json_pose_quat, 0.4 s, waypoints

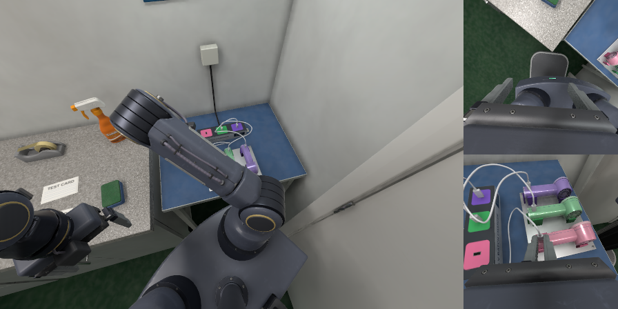R 401 -281 77, -52 -50 -69, -77 63 12, 10. L 253 125 308, 0 0 -100, 2 -100 0, 110. Base. Head -45 58. Camera 22 -49 737, 38 -38 -85, -71 -71 0
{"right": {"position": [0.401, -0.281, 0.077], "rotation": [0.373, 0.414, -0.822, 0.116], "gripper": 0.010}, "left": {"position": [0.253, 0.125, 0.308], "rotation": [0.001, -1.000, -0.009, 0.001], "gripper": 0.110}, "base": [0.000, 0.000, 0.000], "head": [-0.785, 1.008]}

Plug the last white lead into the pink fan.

{"right": {"position": [0.400, -0.281, 0.075], "rotation": [0.372, 0.415, -0.822, 0.118], "gripper": 0.000}, "left": {"position": [0.252, 0.125, 0.308]}, "base": [0.000, -0.001, 0.001], "head": [-0.783, 1.006]}
